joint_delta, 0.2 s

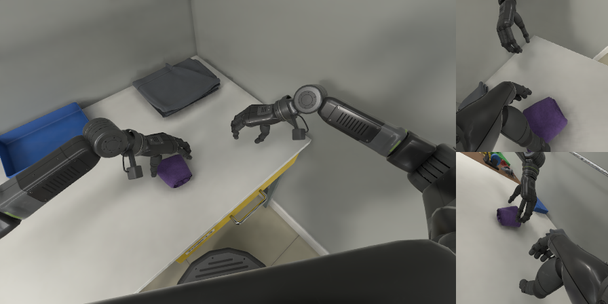R joints 43 49 -53 98 91 -51 -41, 455 -143 902, 7 19 -98, 33 92 21, 52, tips 15 13 124, 21 80 125, 4 81 126, -12 81 121, -27 83 109. L joints 43 43 -60 106 66 -58 -15, 416 100 871, 0 0 -100, -41 91 0, 96, tips 15 12 123, 21 -106 124, 4 -106 125, -13 -107 121, -28 -102 104. Torso joints 354. Base. Head -10 56. Camera 65 -13 1434, 54 -10 -83, -17 -99 0

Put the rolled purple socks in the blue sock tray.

R497500502501503503497501t500500500i500500500m500500500r500500500l500499500 L500501500500501500499500t500500500i500499500m500500500r500500500l500498499 B500500500
